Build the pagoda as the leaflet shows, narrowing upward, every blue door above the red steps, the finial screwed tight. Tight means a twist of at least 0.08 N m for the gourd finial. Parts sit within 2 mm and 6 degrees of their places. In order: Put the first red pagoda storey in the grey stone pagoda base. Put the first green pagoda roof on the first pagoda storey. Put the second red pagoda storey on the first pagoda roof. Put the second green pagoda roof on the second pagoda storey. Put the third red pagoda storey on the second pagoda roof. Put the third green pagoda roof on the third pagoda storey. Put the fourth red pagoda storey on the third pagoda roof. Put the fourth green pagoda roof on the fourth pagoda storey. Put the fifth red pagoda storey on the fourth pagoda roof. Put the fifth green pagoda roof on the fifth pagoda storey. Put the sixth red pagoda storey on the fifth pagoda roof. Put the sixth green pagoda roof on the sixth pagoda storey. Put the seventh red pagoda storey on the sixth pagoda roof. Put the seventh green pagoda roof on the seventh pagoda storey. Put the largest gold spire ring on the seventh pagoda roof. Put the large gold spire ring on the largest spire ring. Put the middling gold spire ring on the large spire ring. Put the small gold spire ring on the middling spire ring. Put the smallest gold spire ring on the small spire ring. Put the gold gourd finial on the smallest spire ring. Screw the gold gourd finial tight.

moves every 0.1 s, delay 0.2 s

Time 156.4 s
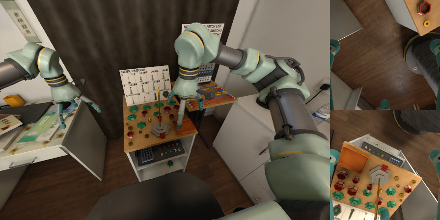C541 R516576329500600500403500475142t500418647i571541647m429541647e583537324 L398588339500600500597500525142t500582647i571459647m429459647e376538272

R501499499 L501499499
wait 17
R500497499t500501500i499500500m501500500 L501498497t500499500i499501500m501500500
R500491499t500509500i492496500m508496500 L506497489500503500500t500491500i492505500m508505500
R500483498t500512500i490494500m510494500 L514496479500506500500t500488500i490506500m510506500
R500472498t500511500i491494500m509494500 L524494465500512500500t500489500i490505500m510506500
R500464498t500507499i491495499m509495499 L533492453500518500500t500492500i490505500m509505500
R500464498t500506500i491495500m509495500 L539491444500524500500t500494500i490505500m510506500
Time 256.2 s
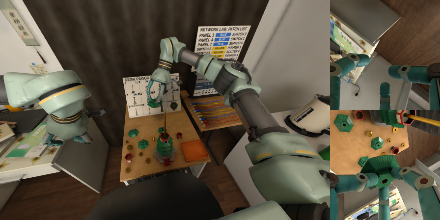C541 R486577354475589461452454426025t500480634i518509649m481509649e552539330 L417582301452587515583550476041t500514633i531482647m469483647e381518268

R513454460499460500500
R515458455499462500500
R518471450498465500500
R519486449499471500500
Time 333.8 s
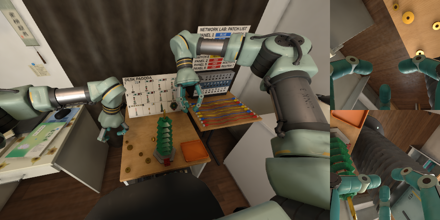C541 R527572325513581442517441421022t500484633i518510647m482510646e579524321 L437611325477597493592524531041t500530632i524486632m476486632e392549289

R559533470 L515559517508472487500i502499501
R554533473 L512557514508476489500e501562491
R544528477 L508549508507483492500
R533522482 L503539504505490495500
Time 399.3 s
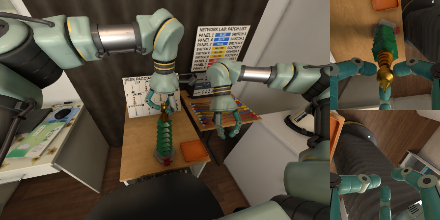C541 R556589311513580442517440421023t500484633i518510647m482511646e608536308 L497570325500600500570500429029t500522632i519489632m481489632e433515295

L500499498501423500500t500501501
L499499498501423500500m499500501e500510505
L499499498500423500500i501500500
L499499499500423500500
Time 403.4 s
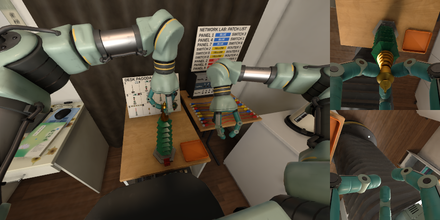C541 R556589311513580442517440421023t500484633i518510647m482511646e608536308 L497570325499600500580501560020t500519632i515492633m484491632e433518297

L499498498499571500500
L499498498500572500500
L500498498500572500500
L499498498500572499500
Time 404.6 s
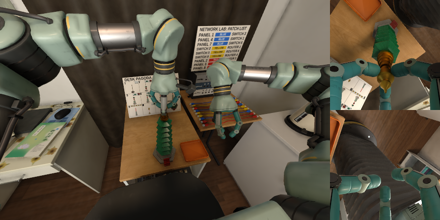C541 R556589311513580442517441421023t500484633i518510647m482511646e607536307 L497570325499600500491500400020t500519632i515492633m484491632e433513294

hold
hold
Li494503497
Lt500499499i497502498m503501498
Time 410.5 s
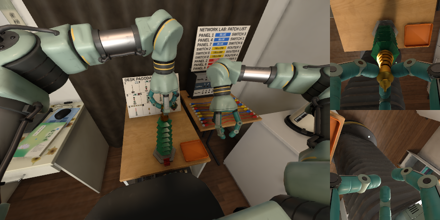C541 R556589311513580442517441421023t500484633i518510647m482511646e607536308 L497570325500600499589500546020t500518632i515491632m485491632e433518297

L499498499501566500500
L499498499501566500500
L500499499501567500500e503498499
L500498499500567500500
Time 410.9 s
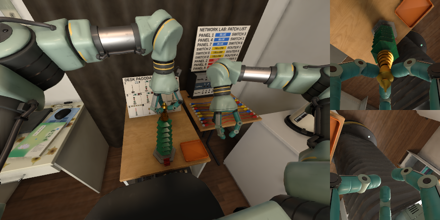C541 R556589311513580442517440421023t500484633i518510647m482511646e608536308 L497570325500600500595500470020t500518632i515491631m485491632e433515295

L500498499500567500500
L499498499500567500500
L499499499500567500500
L499499498500563500500
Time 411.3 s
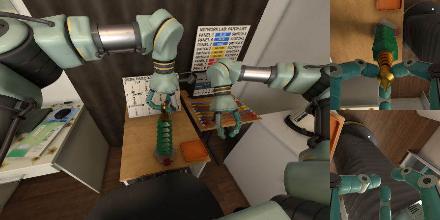C541 R556589311513580442517440421023t500484633i518510647m482511646e608536308 L497570325500600500546500411020t500519632i515491631m485491632e433514295

L499498498500545500500
hold
hold
hold
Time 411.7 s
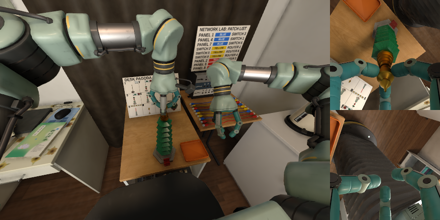C541 R556589311513580442517440421023t500484633i518510647m482511646e607536307 L497570325500600500490500401020t500519632i516491631m485491632e433513294

Li495505497m505504496
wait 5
Lt500498499i497502498m503502498
L499498498500497500500t500501500i499500500m501500500
L499498498500490500500t500502500i501499500m499499500
L499498498500479500500t500503500i502499500m497499500
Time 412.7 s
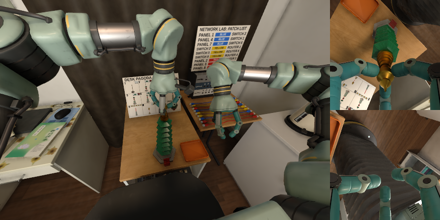C541 R556589311513580442517440421023t500484633i518510647m482511646e607536307 L497570325500600500489500401021t500519632i516491632m485492632e433513294

L499499498500461500500t500503500i503499500m497499500e500506503
L499499498500444500500t500502500m498499500
L499499498500433500500m498499500
L499499498500429500500i501499500m498499500
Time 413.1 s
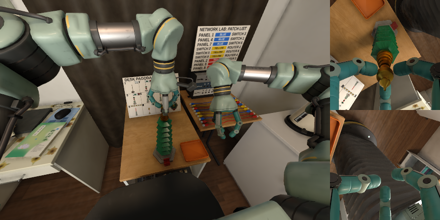C541 R556589311513580442517441421023t500484633i518510647m482511646e607536308 L496569325500600499527499404028t500523632i519490632m482490632e433514295

L499499499500428500500
L500499498500427500500m499499500e500509505
L500499498500427500500
L499499498500427500500
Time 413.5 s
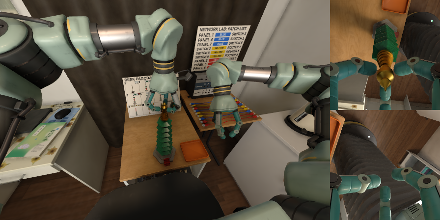C541 R556589311513580442517440421023t500484633i518510647m482511646e607536308 L497570325500600499585499447030t500523632i520489632m480489632e433514295

L499499499500427500500
L499499499500427500500
L499498498500427500500
L499499498500428501500e500511504
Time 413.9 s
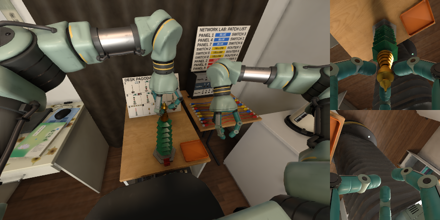C541 R556589311513580442517440421023t500484633i518510647m482511646e608536308 L497570325501600499596499529030t500523632i520489632m480488632e432517296

L499499498500428500500
L499499498500428500500
L499499499500427500500
L499499498499427500500
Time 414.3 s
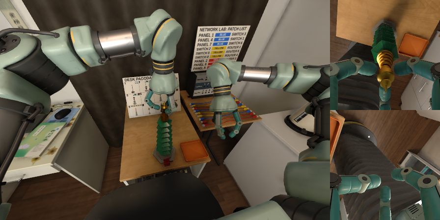C541 R556589311513580442517440421023t500484633i518510647m482511646e608536308 L497570325501600500532500595030t500523632i520489632m480488632e432521298

L500499498499427500500
L500498498500428500500e503513505
L499499498500428500500
L499499498500428500500
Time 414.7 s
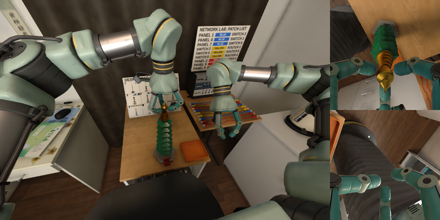C541 R556589311513580442517441421023t500484633i518510647m482511646e608536307 L497570325501600500459501591030t500523632i520489632m480488632e432523298

L499499498499427500500
L500499498499427500500
L500499499500427500500
L500499499500431501500e506515505
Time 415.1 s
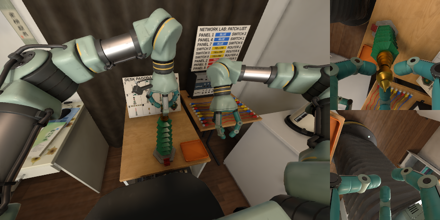C541 R556589311513580442517440421023t500484633i518510647m482511646e608536307 L497569325501600500405501530030t500523632i520489632m480488632e432527300

L499499499500451500500
L499499498500474500500
hold
hold
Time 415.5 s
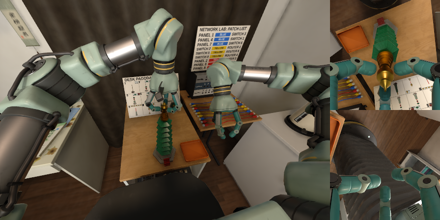C541 R556589311513580442517441421023t500484633i518510647m482511646e607536307 L497570325500600500410500457030t500523632i520489632m480488632e433532302

hold
L499498499500501500500t500496500i496502500m504502500
L499498499500503500500t500495500m509505500
L499499499500509500500i496502500m504502500
L499499498500517500500t500497500i496502500m500500499
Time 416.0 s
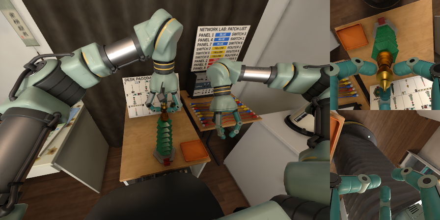C541 R556589311513580442517441421023t500484633i518510647m482511646e608536308 L497570325500600500410500456026t500521632i518490633m482489633e434532302

L499499498500534500500t500500499i498501499m503501498
L499499498500550500500t500499499i496503497m506503497
L499499499500562500500t500498498i496503496m507504496
L499499499500566500500i495503496m507503496
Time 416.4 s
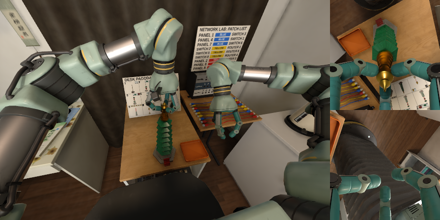C541 R556589311513580442517440421023t500484633i518510647m482511646e608536308 L497570325500600500402500480022t500519632i516490633m483491633e433531301

L499499498500567500500t500497498m507503496
L499498498500568500500t500496498i494504496m508503496
L499498498500568500500e501492497
L499498499500567500500
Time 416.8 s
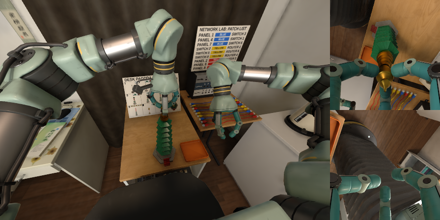C541 R556589311513580442517440421023t500484633i518510647m482511646e607536307 L497570325500600500415500553020t500519631i516491632m484492632e433526300

L499499498500567500500
L499498498500567500500
L499499498500568500500t500497498
L499498499500567500500
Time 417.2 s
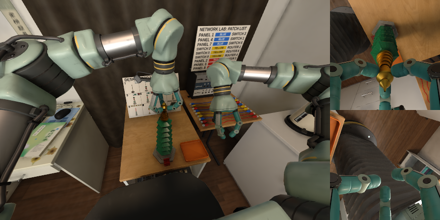C541 R556589311513580442517440421023t500484633i518510647m482511646e607536308 L497570325500600500488500599020t500518632i516491632m485492632e432522298

L499499499500567500500
L499498499500567500500
L499499499500568500500e500496498
L499499499500568500500
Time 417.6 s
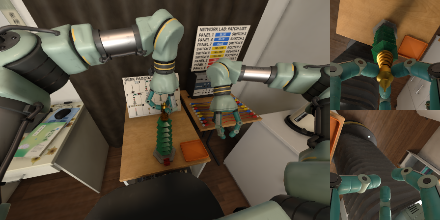C541 R556589311513580442517441421023t500484633i518510647m482511646e607536308 L497570325500600500554500584020t500518631i516491632m485492632e433519297

L499499499500568500500
L499499499500567500500
L499499499500567500500
L499499499500567500500
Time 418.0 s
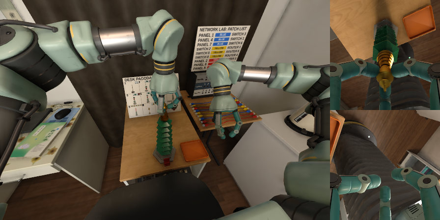C541 R556589311513580442517440421023t500484633i518510647m482511646e608536308 L497570325499600500598500521020t500518631i516491632m485492632e433517296

L499499499500568500500
L499498499500568500500
L500499499500568500500e501500500
L500499499500567500500
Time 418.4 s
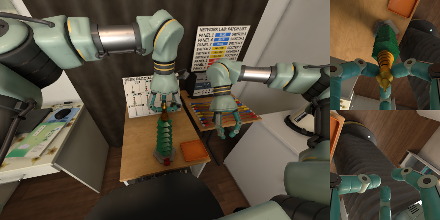C541 R556589311513580442517440421023t500484633i518510647m482511646e608536308 L497570325500600501584501445020t500519631i516491632m485492632e433515295

L500499499500567500500
L499499498500564500500
L500499498500546500500
hold
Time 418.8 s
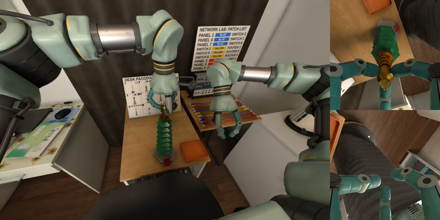C541 R556589311513580442517441421023t500484633i518510647m482511646e608536308 L497570325500600501520501402020t500519631i516491632m485492632e433514295

hold
Li495503497m506503497
Lm507503496
Lt500498499i496502498m505502498
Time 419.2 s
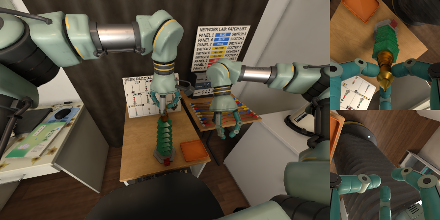C541 R556589311513580442517440421023t500484633i518510647m482511646e608536307 L497570325500600501490501401020t500519631i516491632m485492632e433513294

Lt500499499i499501499m502501499
L499499498500497500500t500501500i501500500m499500500
L499499498500490500500t500502500i502499500m498499500
L499499499500479500500t500503500i503498500m498498500
L499499499500460500500t500503500m498499500
L499499499500443500500t500501500
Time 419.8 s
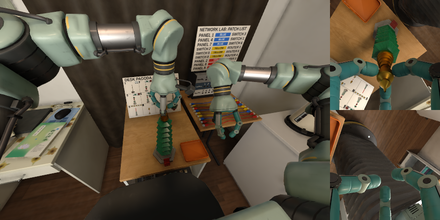C541 R556589311513580442517440421023t500484633i518510647m482511646e608536307 L497570325500600500496500400024t500520631i518491632m483491633e433513294

L499498498500431500500m498499500e501507504
L499498498500427500500t500500501
L499499498501426500500t500501501m499499500
L499499499501426500500
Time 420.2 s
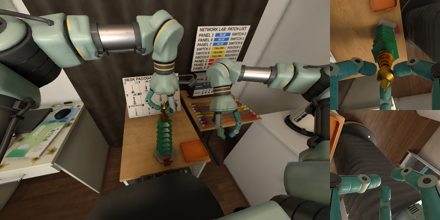C541 R556589311513580442517441421023t500484633i518510647m482511646e608536308 L497570325500600500557500418028t500522632i519489632m481490633e433514295

L499499499501426500500
L500498498500426499500
L499499498500426499500e500509504
L499499498500426500500
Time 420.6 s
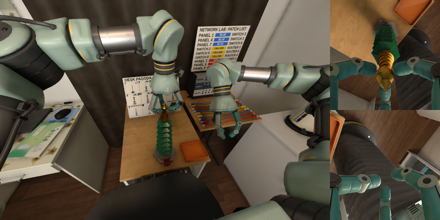C541 R556589311513580442517440421023t500484633i518510647m482511646e608536308 L497570325499600500600501490030t500523632i520489632m480489633e433516295

L499499499500426500500
L499499499500425500500e502511505
L499499498501425500500
L499499498500426500500
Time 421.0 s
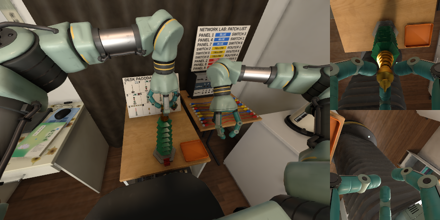C541 R556589311513580442517440421023t500484633i518510647m482511646e608536308 L497570325500600500564500577030t500523632i520489632m480489633e433518297

L499499498500426500500
L500499499500426500500
L500499498500426500500e501513505
L500499498500426500500
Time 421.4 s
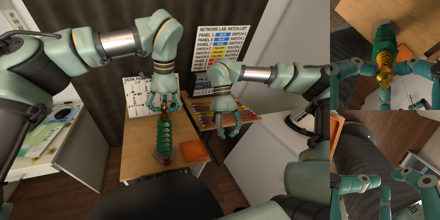C541 R556589311513580442517441421023t500484633i518510647m482511646e608536308 L497570325500600500493500600030t500523632i520489632m480489633e432521298

L499499498500426500500
L499499498500426500500
L499499498500426500500e502515505
L499499498500426500500
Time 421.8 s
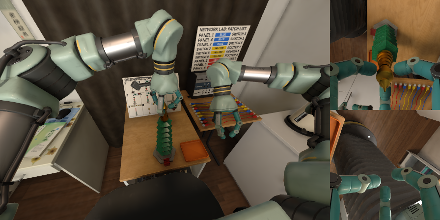C541 R556589311513580442517441421023t500484633i518510647m482511646e608536308 L497570325500600500420500559030t500523632i520489632m480489633e433525299

L499499499500425500500
L499499499500429500500
L499498499500450500500
L499499498500474500500
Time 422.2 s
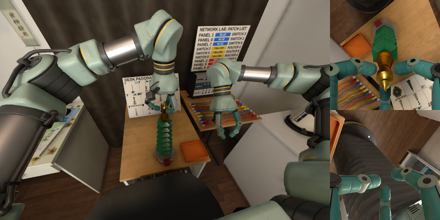C541 R556589311513580442517440421023t500484633i518510647m482511646e608536308 L497570325500600500403500477030t500523632i520489632m480489633e433529301

hold
hold
hold
hold
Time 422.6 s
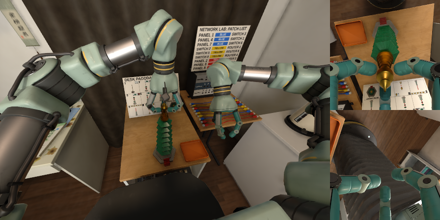C541 R556589311513580442517441421023t500484633i518510647m482511646e608536307 L497570325500600500416500446030t500523632i520489632m480489633e434531302

hold
L499499499
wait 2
Lt500495500i496502500m504502500
L500499499501502500500
L500499499500508500500t500495500m504502500
L499499499500517500500t500501500i500499500m505502500
L499499499500535500500i499500500m501500500
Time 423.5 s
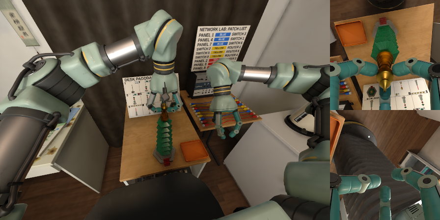C541 R556589311513580442517441421023t500484633i518510647m482511646e608536308 L497570325500600500415500447023t500519633i517490632m483490633e434531302

L499499499500551499500t500498499i497502499m503501498e499494498
L499499498500563499500t500496498i494504497m505503496
L499499498500567499500t500495497i494504496
L499499498501568500500i494505496m506503496
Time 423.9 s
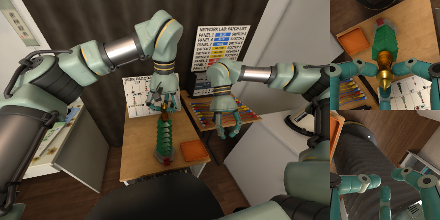C541 R556589311513580442517440421023t500484633i518510647m482511646e607536307 L497570325500600500401500487022t500520633i516490632m485491633e433529301

L499499498501568500500
L499498499500568500500t500496498
L499498499500568500500e500492497
L499498499500568499500
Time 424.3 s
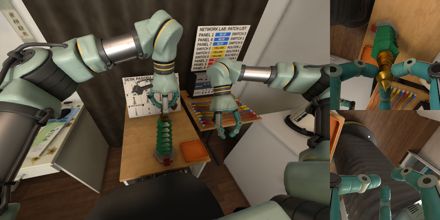C541 R556589311513580442517441421023t500484633i518510647m482511646e607536308 L497570325500600500415500553020t500519632i515490632m485492632e432525300

L499499499500568499500
L498499499500568499500
L499498500500569500500
L499498500500569500500
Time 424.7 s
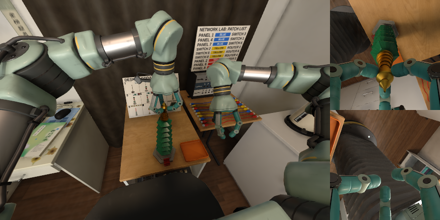C541 R556589311513580442517441421023t500484633i518510647m482511646e607536308 L497570325501600499479501598020t500519632i515490632m485491632e432523299

L499498500500569500500
L499499499500568499500
L499499499500568499500e502497499
L499499499500568499500
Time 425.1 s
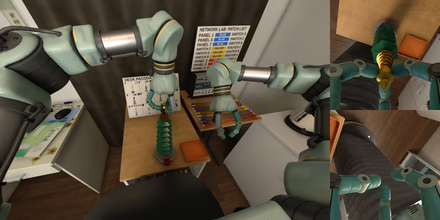C541 R556589311513580442517440421023t500484633i518510647m482511646e607536308 L497570325500600499555501583020t500519632i515490632m485491632e433519297

L500499499500568500500
L500499499500568500500
L500499499500565500500
L500499499500547499500
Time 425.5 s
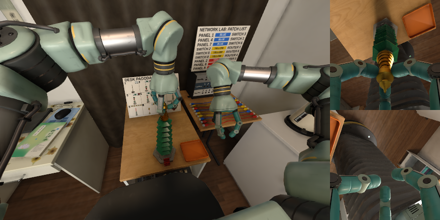C541 R556589311513580442517441421023t500484633i518510647m482511646e608536308 L497570325499600499600501509020t500519632i515490632m485491632e434516296

hold
hold
hold
L500498499
